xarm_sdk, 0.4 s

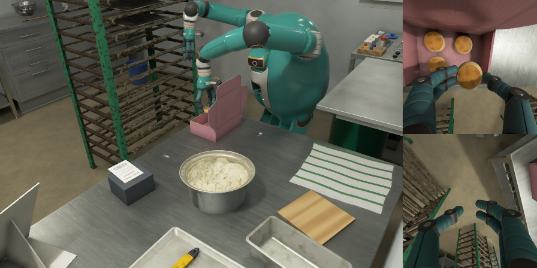R 430 -222 239, 17 1 -98, -8 100 0, 22, tips 0 -20 145, 12 18 146, -12 18 146. L 451 137 114, 7 22 -97, 82 55 18, 43, tips 0 31 145, 12 -29 146, -12 -31 146. Base. Camera 861 1380 790, -25 -81 -53, -95 32 -4
right.set_servo_cartesian([429.7, -221.9, 238.6, -179.8, 10.1, -175.3])
right.set_gripper_position(147)
right.move_thumb(0.0, -20.4, 145.4)
right.move_index(11.5, 18.4, 146.2)
right.move_middle(-11.5, 18.4, 146.2)
left.set_servo_cartesian([451.4, 137.1, 114.4, 169.6, -8.0, 125.2])
left.set_gripper_position(291)
left.move_thumb(0.0, 30.6, 144.8)
left.move_index(11.5, -28.6, 146.1)
left.move_middle(-11.5, -30.7, 146.2)
base.move(0.0, 0.0, 0.0)

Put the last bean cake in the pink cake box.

right.set_servo_cartesian([429.7, -221.8, 238.5, -179.8, 10.1, -175.3])
right.move_thumb(0.0, -20.2, 144.7)
right.move_index(11.5, 18.8, 146.3)
right.move_middle(-11.5, 18.8, 146.3)
left.set_servo_cartesian([452.1, 135.8, 79.8, 169.7, -8.1, 125.2])
left.set_gripper_position(190)
left.move_thumb(0.0, 26.5, 143.9)
left.move_index(11.5, -26.7, 145.3)
left.move_middle(-11.5, -27.1, 145.6)
